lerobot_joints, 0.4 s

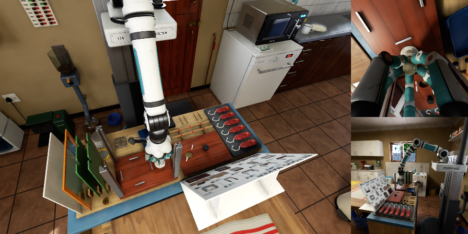R joints 2 61 91 0 29 -106, 615 -21 104, -1 0 -100, -25 97 0, 23, tips 0 -18 147, 18 -7 147, 13 16 147, -12 16 147, -18 -6 146. Torso joints 987. Base. Camera 940 -97 757, -60 25 -76, 35 94 4
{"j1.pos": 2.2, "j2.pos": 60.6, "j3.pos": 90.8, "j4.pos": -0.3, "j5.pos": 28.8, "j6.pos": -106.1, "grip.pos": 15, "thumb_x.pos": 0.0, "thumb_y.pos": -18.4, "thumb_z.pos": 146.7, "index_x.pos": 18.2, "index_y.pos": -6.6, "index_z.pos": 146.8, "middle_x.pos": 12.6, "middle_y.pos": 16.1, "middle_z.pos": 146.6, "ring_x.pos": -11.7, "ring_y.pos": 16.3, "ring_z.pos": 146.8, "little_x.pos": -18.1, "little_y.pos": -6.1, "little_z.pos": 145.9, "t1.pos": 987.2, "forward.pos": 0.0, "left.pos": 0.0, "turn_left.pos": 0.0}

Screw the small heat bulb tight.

{"j1.pos": 2.2, "j2.pos": 60.8, "j3.pos": 90.4, "j4.pos": -0.2, "j5.pos": 29.1, "j6.pos": -61.9, "grip.pos": 5, "thumb_x.pos": 0.0, "thumb_y.pos": -10.4, "thumb_z.pos": 142.6, "index_x.pos": 6.4, "index_y.pos": -2.2, "index_z.pos": 140.9, "middle_x.pos": 5.3, "middle_y.pos": 6.6, "middle_z.pos": 140.9, "ring_x.pos": -5.0, "ring_y.pos": 6.5, "ring_z.pos": 140.9, "little_x.pos": -9.3, "little_y.pos": -3.2, "little_z.pos": 141.1, "t1.pos": 987.2, "forward.pos": 0.1, "left.pos": 0.0, "turn_left.pos": 0.0}
